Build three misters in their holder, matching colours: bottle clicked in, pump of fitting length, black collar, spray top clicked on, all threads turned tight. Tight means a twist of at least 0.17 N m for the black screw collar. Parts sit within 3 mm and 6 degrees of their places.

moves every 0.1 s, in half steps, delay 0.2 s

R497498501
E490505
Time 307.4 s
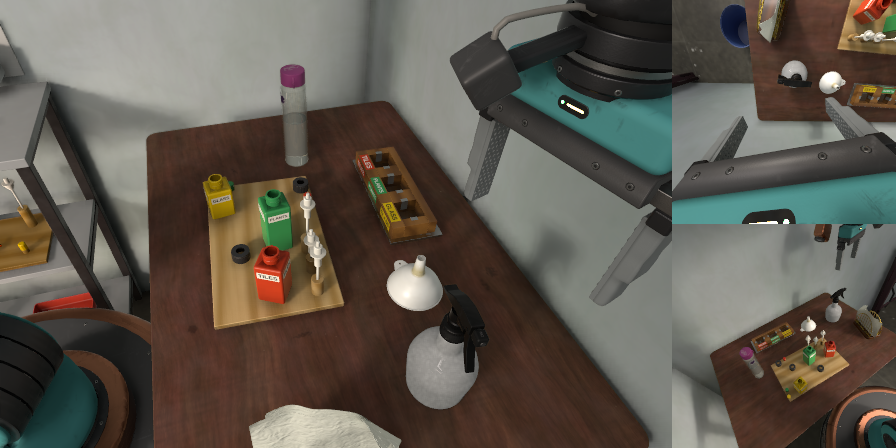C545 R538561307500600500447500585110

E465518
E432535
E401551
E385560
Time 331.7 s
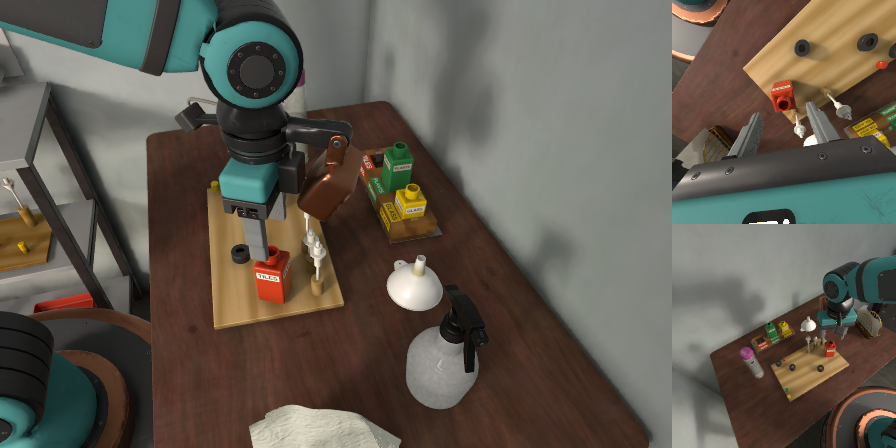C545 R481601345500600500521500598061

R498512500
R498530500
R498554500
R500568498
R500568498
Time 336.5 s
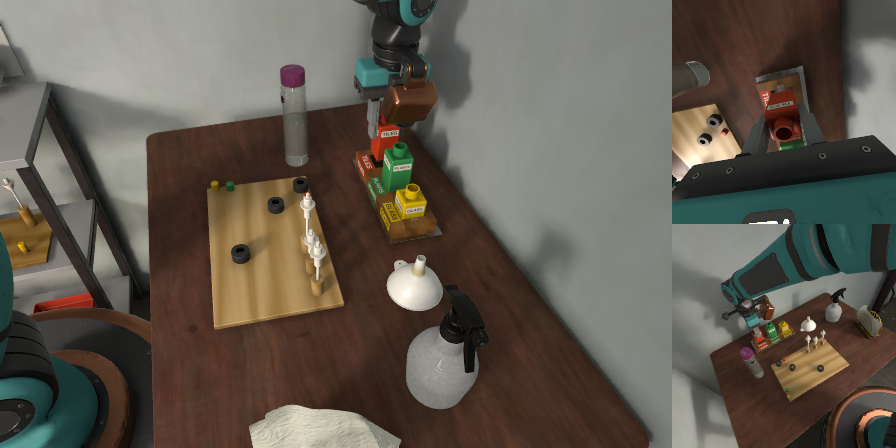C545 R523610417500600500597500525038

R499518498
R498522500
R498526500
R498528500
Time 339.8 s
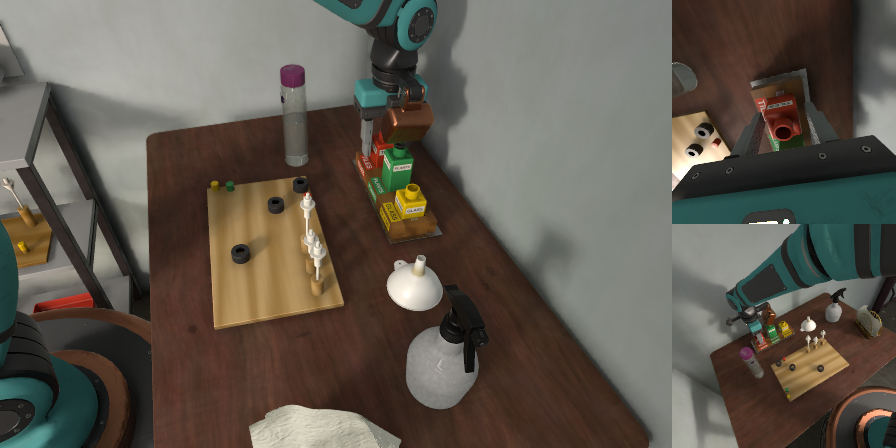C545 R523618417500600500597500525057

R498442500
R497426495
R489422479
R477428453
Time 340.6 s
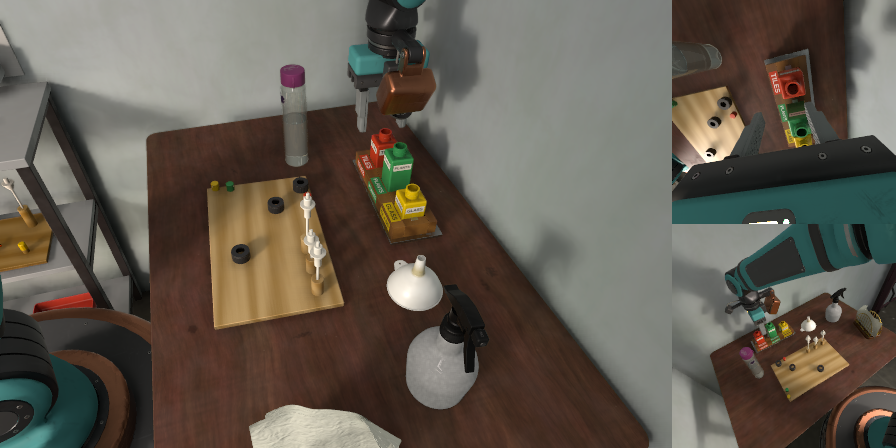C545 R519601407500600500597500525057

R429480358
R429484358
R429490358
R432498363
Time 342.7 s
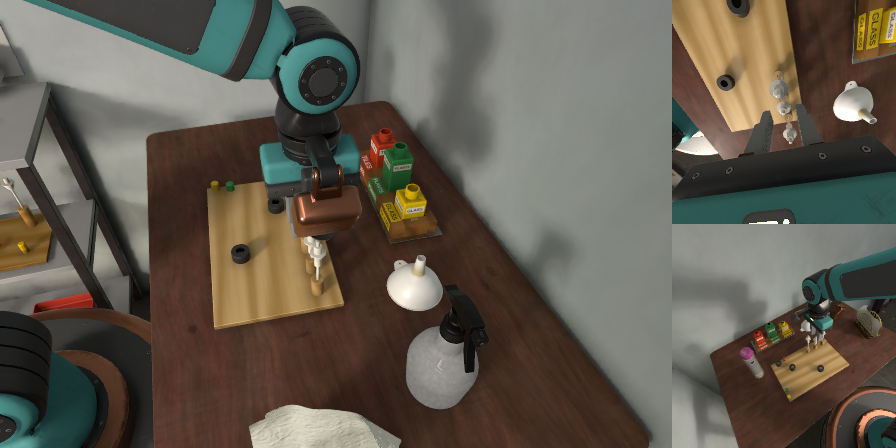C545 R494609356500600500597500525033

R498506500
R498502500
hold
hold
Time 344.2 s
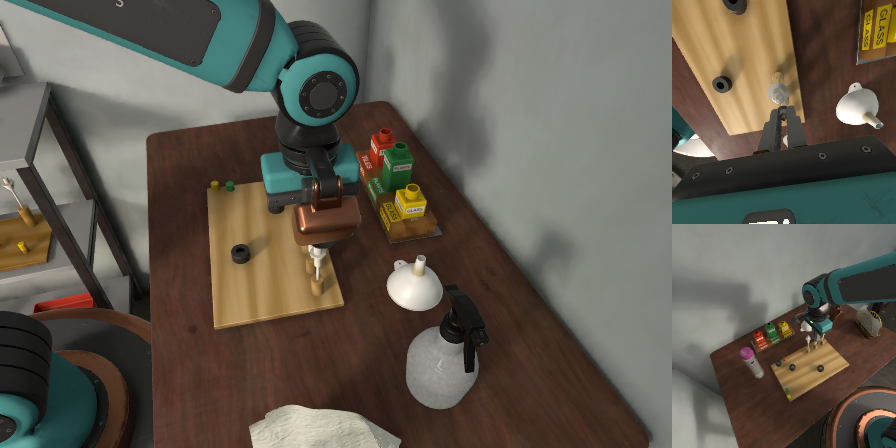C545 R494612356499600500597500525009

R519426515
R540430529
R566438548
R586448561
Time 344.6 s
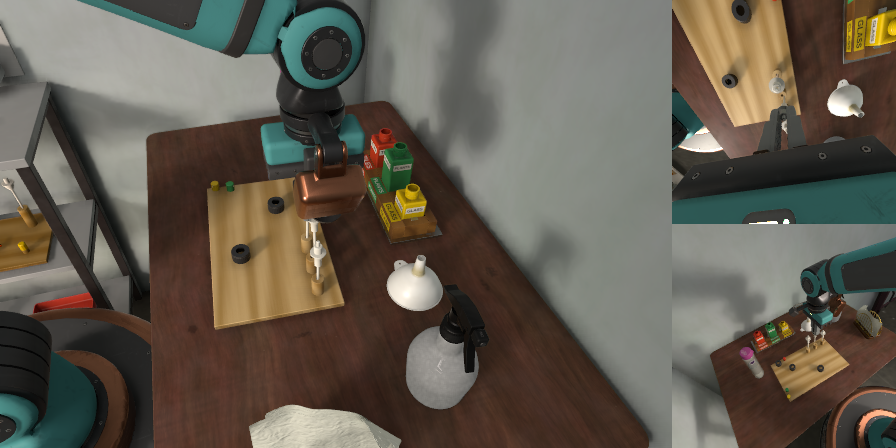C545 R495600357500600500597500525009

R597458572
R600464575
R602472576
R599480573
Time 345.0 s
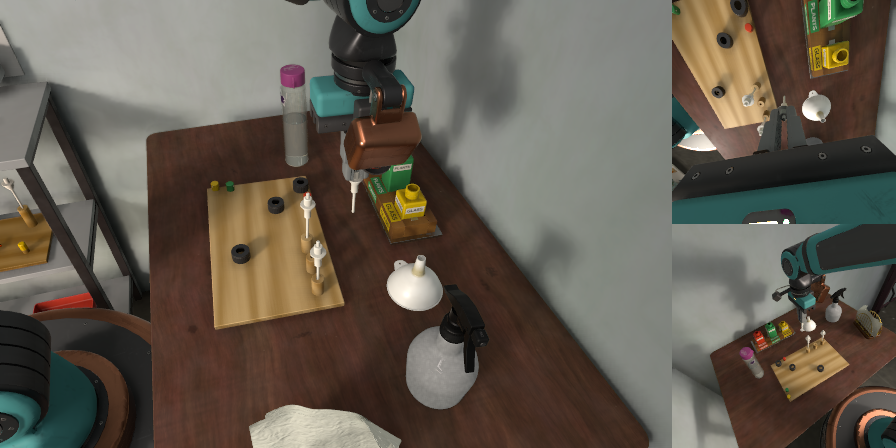C545 R510592368499600500597501525009

R587494564
R571504553
R547514535
R526516519
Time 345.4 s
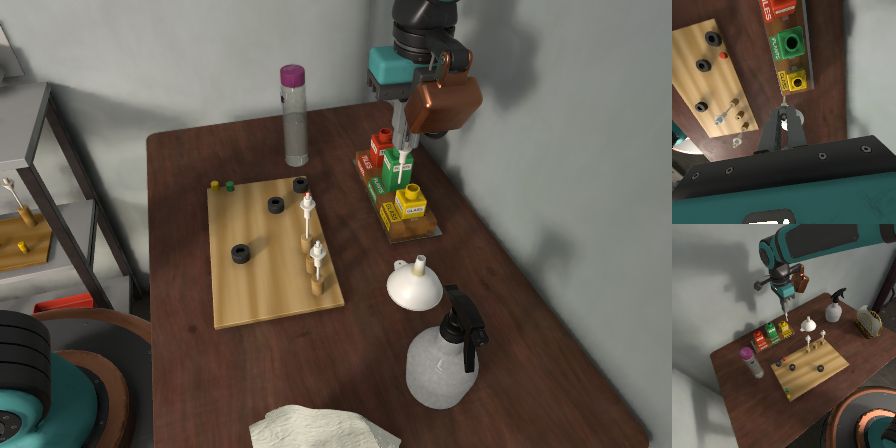C545 R527589380499600500597501525009

R511512507
hold
hold
R498498500
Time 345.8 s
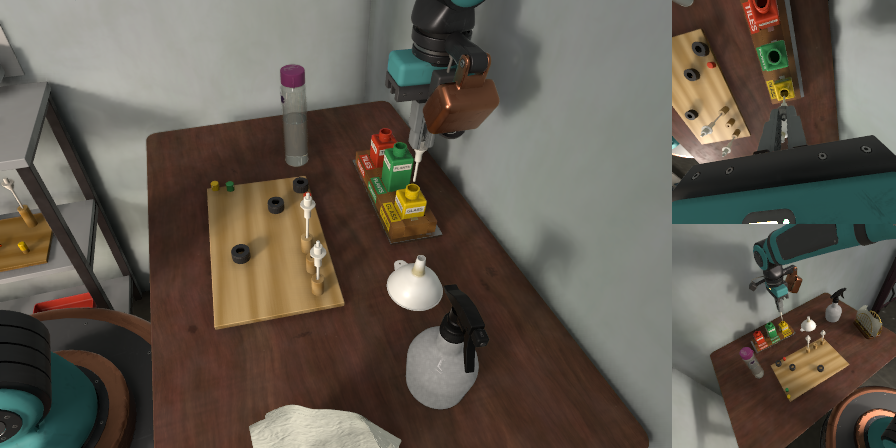C545 R532592383499600500597501525009

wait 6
R496508501
R496522501
R498544500
R500560500
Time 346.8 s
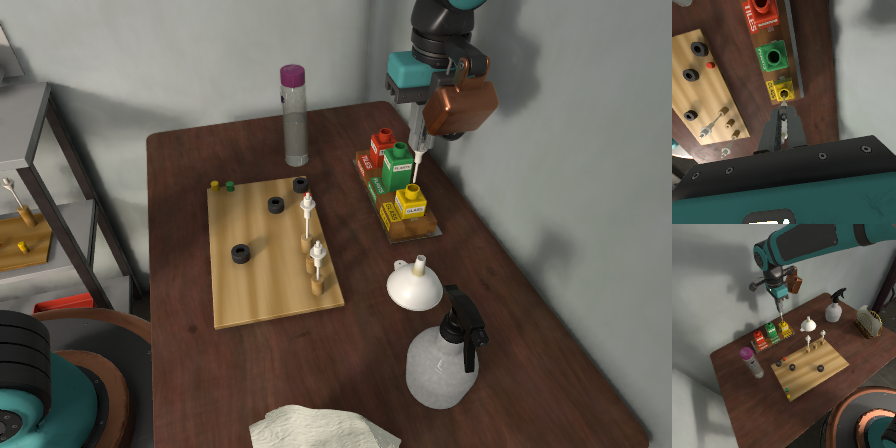C545 R531593383500600500597500525009

R498564500
R498560500
R498550500
R498540500
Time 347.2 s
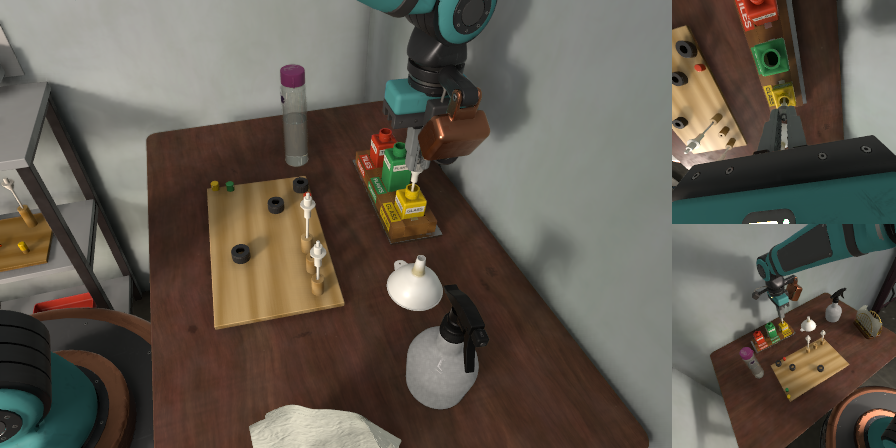C545 R532603383499600500597501525009

R498526500
R498516500
hold
hold
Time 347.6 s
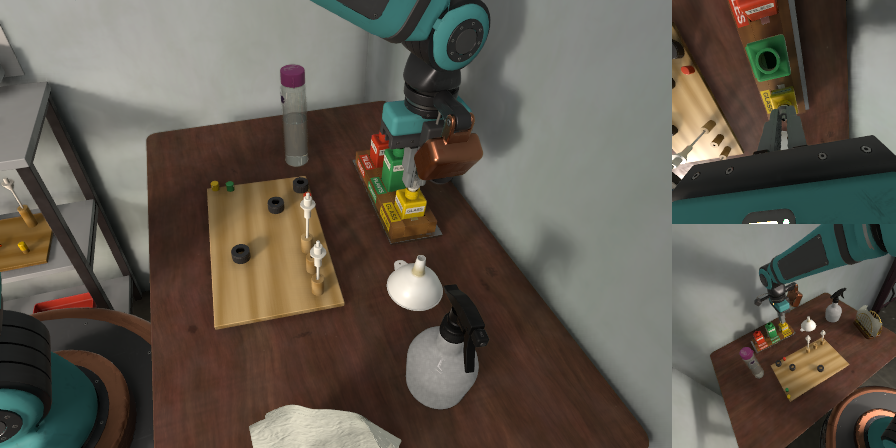C545 R531610383500600500597500525009

hold
R498498500
hold
hold
R498498500500500498540
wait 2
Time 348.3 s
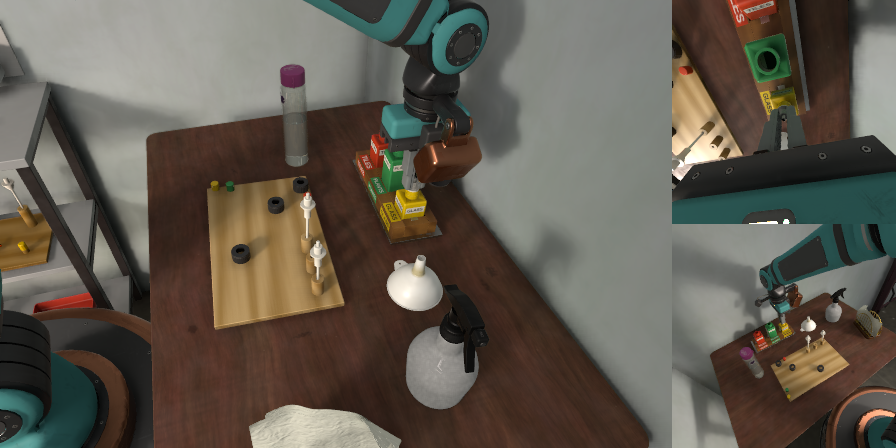C545 R531611383500600500597500525009

hold
hold
hold
R498490500
R500478500
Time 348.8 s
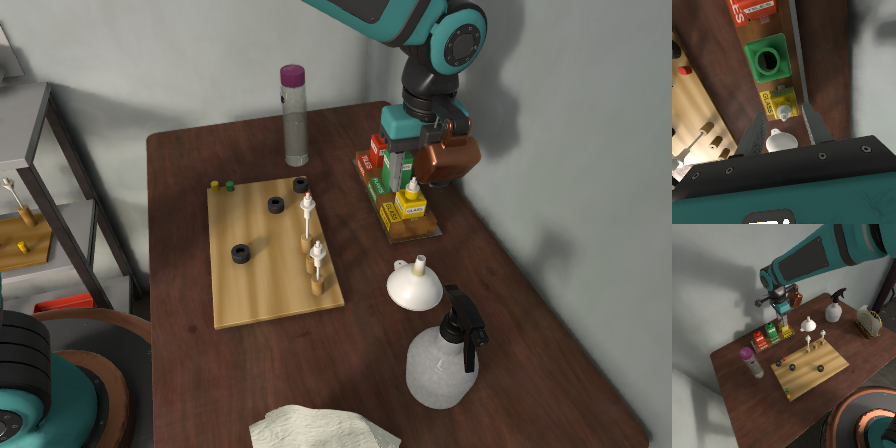C545 R531611383500600500597500525049

R494462500500496500500
R485452500500490500500
R462456502500474500500
R436470505500456500500
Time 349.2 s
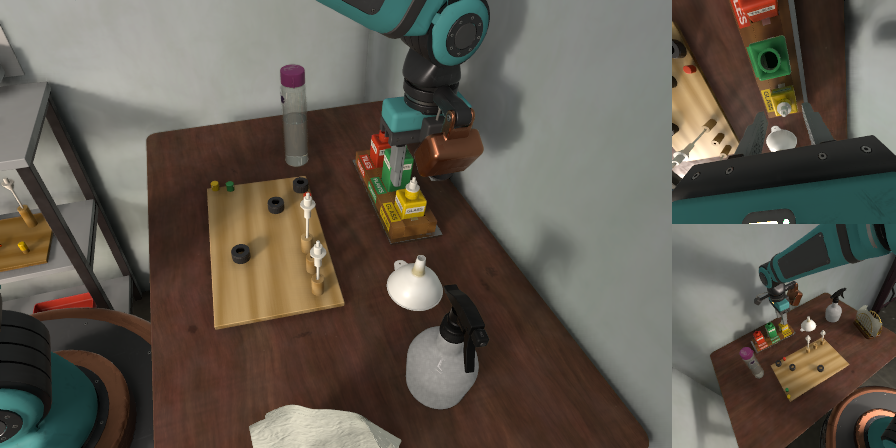C545 R531607383500600500597500526049

R416486507500438500500
R406498508500424500500
R406508507500414500500
R407514509500410500500
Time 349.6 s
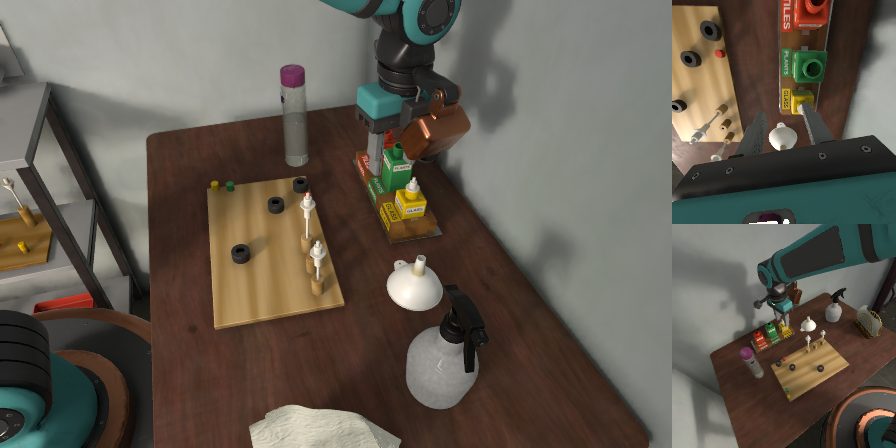C545 R521603384500600500586500551049

R410516508500408500500
R413518508500406500500
R414520507501404502500
R413522506501406502500
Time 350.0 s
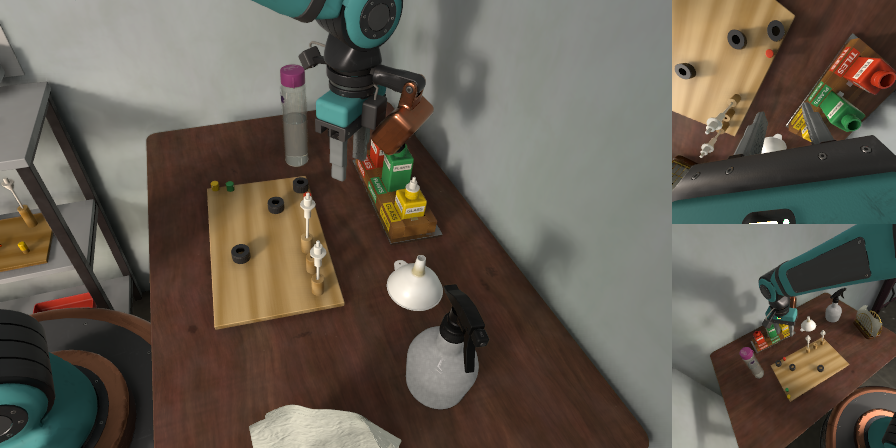C545 R505605386501600500547500588049

R410526507500408500500
R410530506500414500500
R416534506500424500500
R427538506500440500500
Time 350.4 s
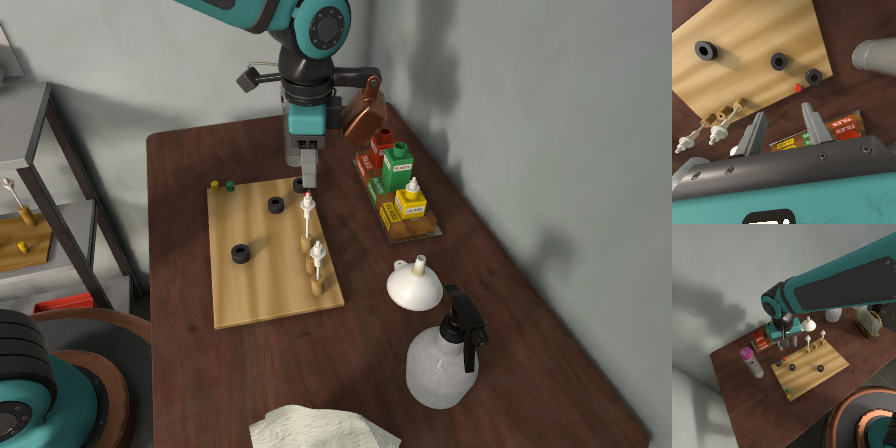C545 R490610387500600500493500600049

R443536504502456500500
R465532503502472501500
R483520499
R492510498499494502500
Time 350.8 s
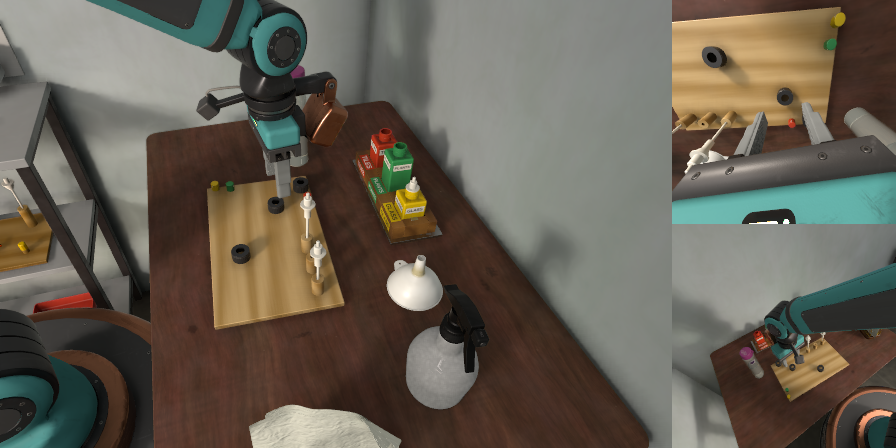C545 R478616388501600500459500591049

hold
hold
R500498500
hold
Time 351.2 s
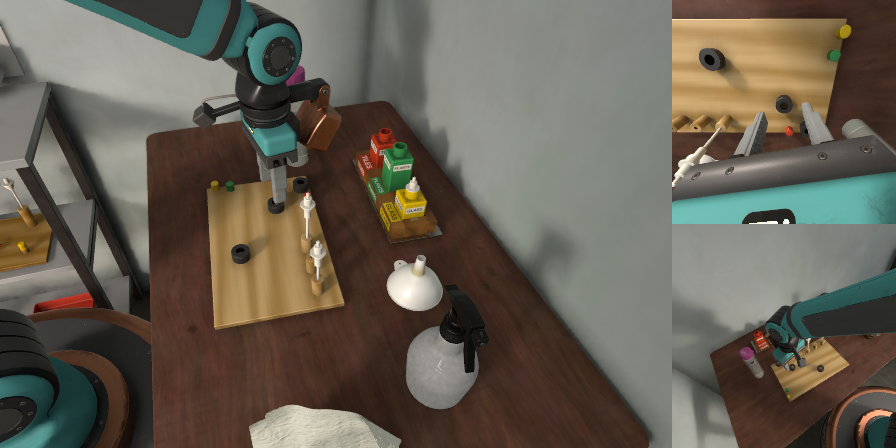C545 R477618388500600500455500589049

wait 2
R498512499
R498528499
R500542500
R500544500
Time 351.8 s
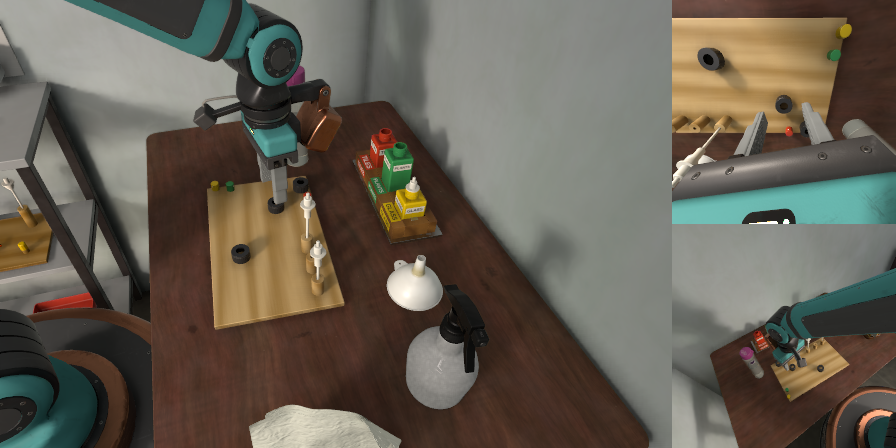C545 R477619388500600500455500589049

R500536500
R498526499
R498514499
hold
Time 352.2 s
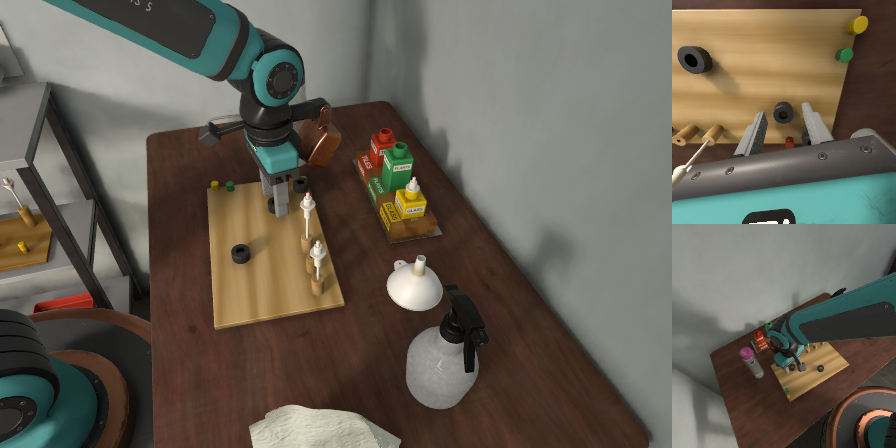C545 R477627389500600500455500589049

hold
hold
R498498499501500498460
R498498499501500498460
R498498499500500500460
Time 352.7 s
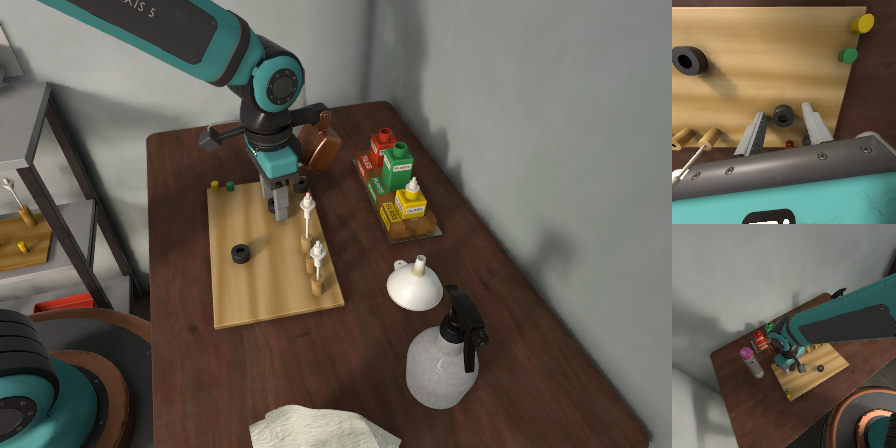C545 R477628389500600500455500589049

R501498498500500500474
R501496498
R501482498500498500500
R505468498500492500500
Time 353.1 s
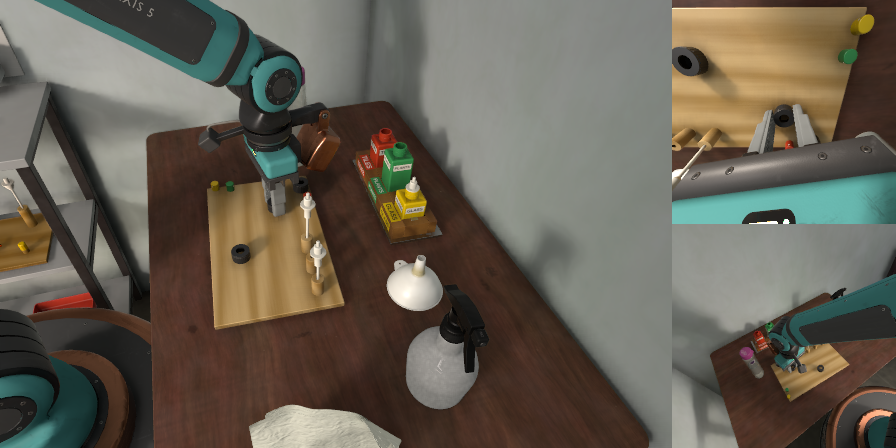C545 R477628389500600500455500589026

R526448497500476500500
R550436495500456500500
R571436492500436500500
R583440491500422500500
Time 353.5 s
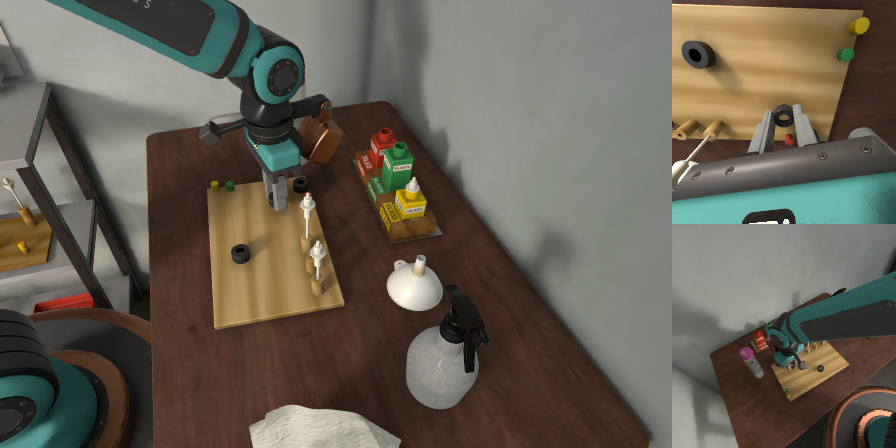C545 R478624388500600500450500587026

R589450490500414500500
R588456491500408500500
R587460491500406500500
R586462491500404500500
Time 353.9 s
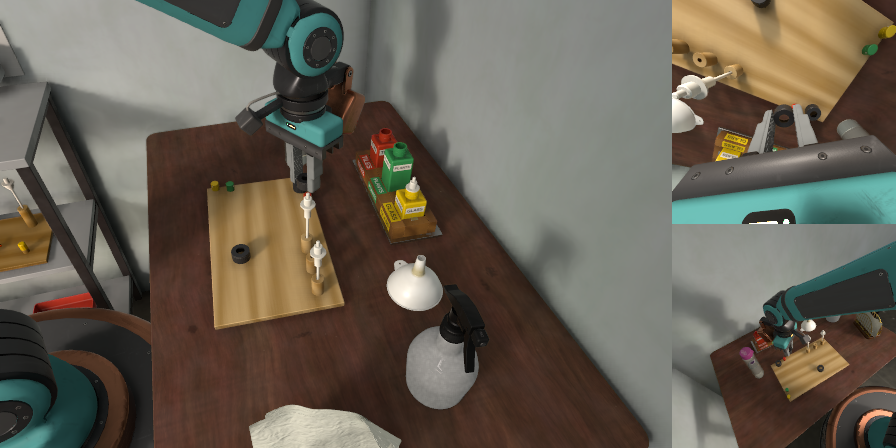C545 R492614387500600500419500559026

R588464490499404498500
R590466490500404498500
R594468490500408498500
R595472490500414500500
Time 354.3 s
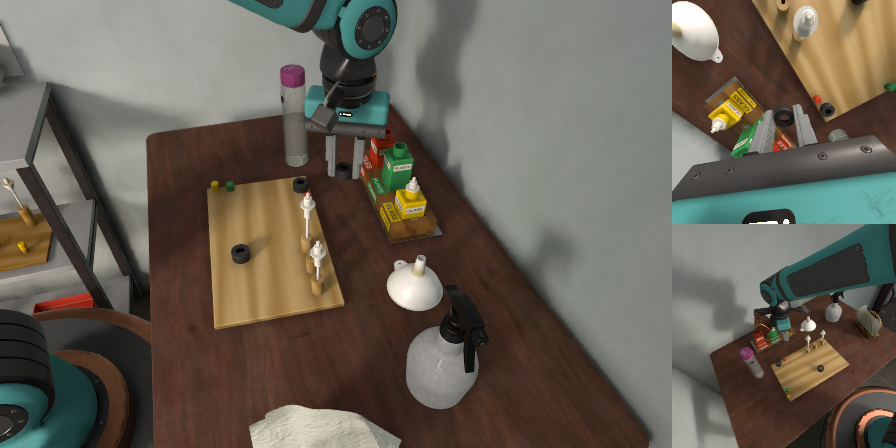C545 R507607386500600500400500506026

R590480490500426500500
R583490490500440500500
R560502492500460500500
R538510495500476500500
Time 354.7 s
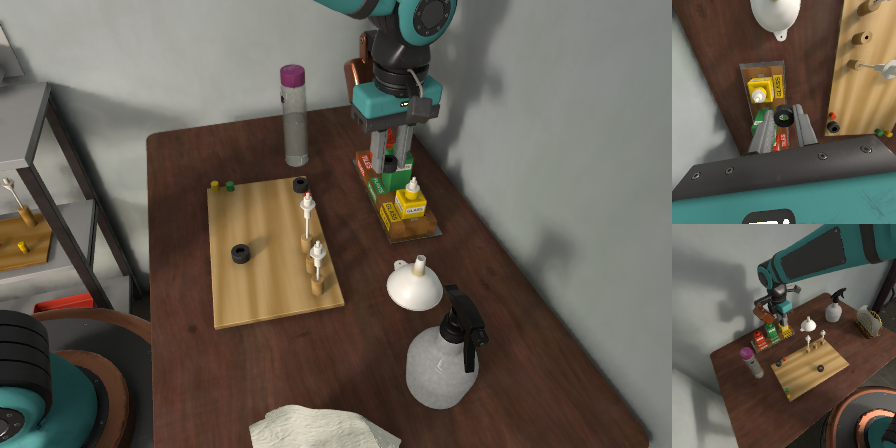C545 R523603384500600500410500456026

R516510499
hold
hold
hold
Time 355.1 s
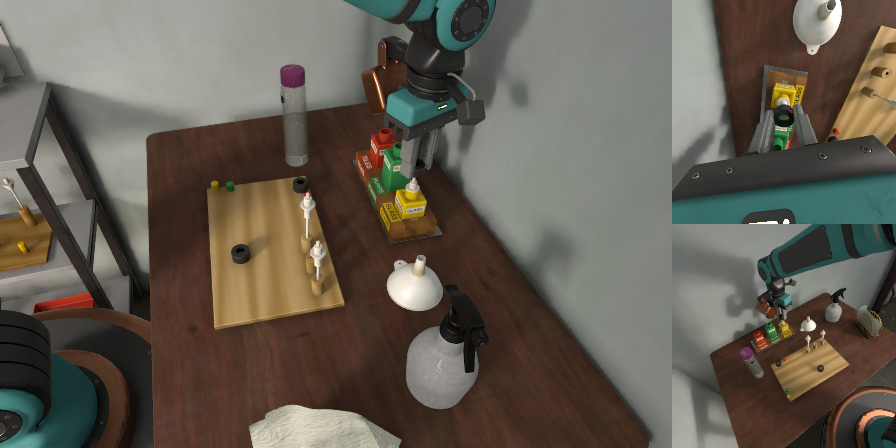C545 R532604383499600500420500439026

R498506499501488498500
R498514499501474498500
R498520499500456500500
R500522500498444499500
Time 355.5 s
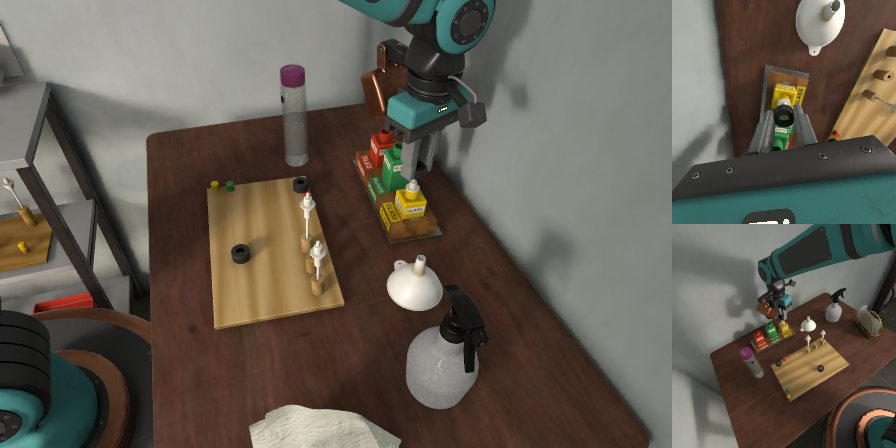C545 R532605383500600500423500436026

R500520500499436499500
R500518500500432500500
R497514499500432500500
R498512501500434500500
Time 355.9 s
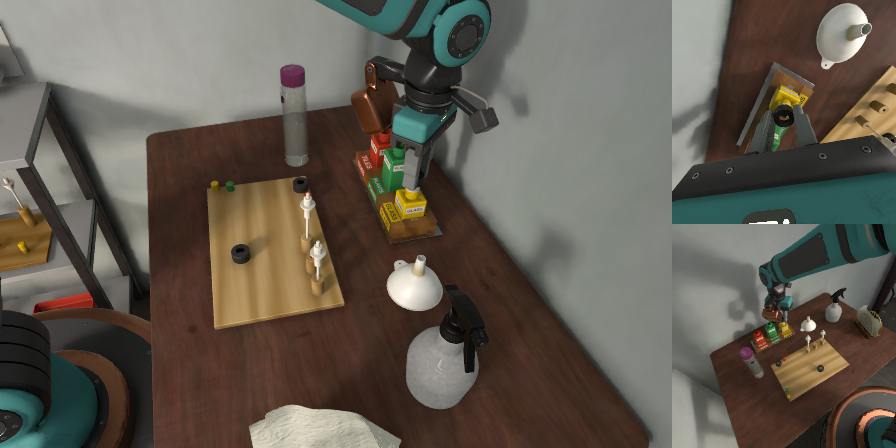C545 R532609383500600500448500415026

R498508501500438500500
R498508501500440500500
R498508500500444500500
R498510500500448500500
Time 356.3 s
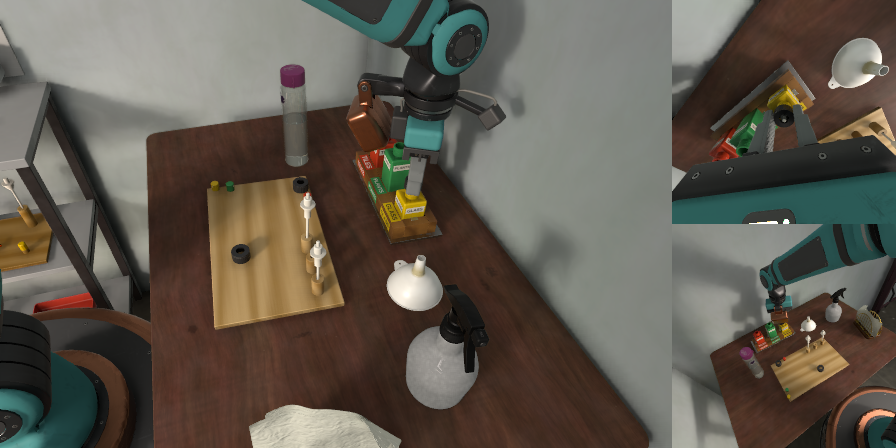C545 R532611383500600500485500401026

R500510500500458500500
R500508500500468500500
R498504500500480500500
R498502500
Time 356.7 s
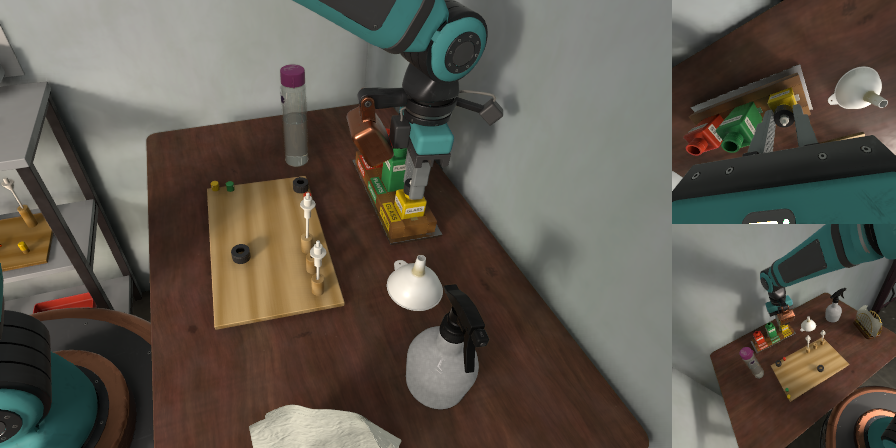C545 R532613383500600500514500401026

hold
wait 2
R498502500500524500500
R498500500500552500500
R498500498500588500500
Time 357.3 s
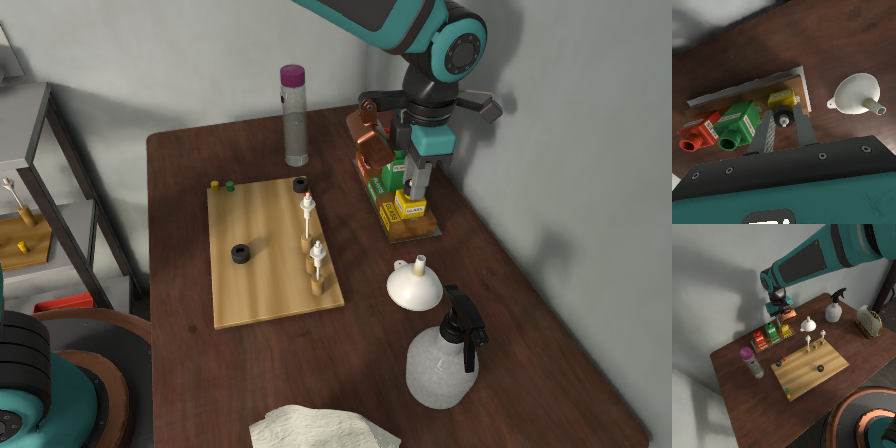C545 R532613383500600500519500402026

R498500498500614500500
R498500498500632500500
R500500498500638500500
R499500498500640500500
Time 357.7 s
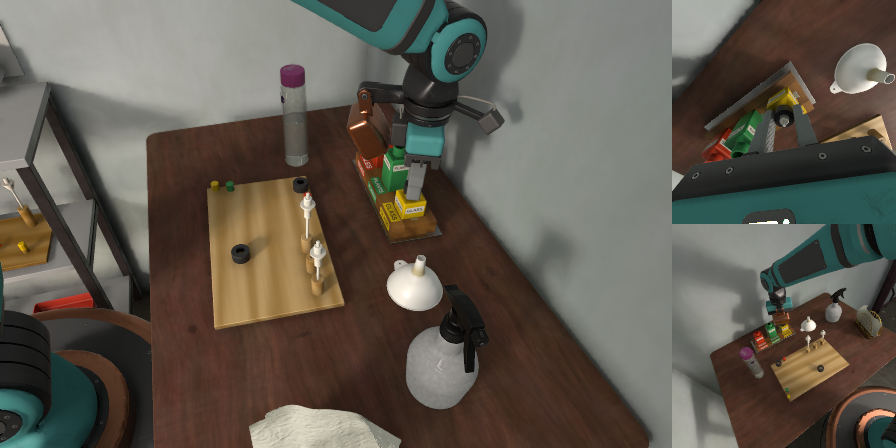C545 R532613383500600500477500403026

R499500498500640500500
R499500499500640500500
R498500499500640500500
R498500499500640500500
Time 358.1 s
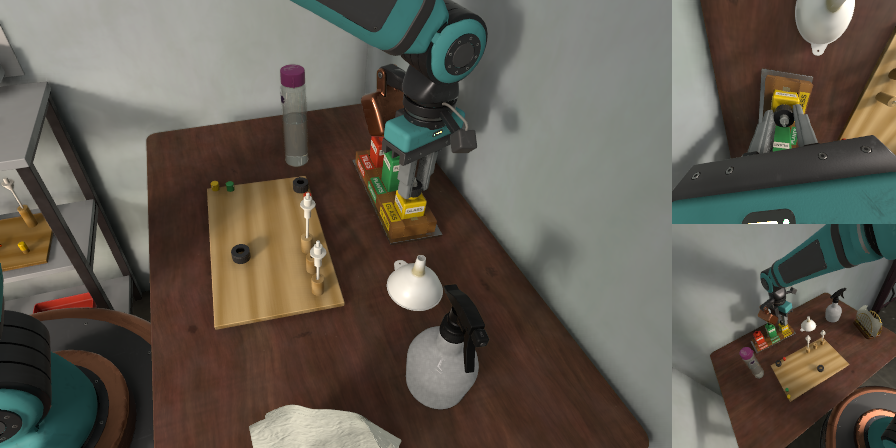C545 R532613383500600500414500450026

R498500500500640500500
R498500500500640500500
R498500501500640500500
R498500501500640500500
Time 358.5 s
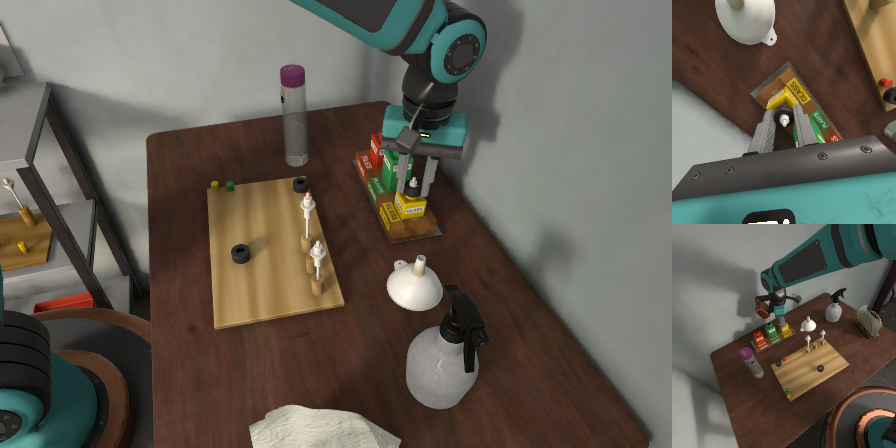C545 R532614383500600500404500529026

R499500498500640500500
R498500499500640500500
R500502500500640500500
R500502500500640500500
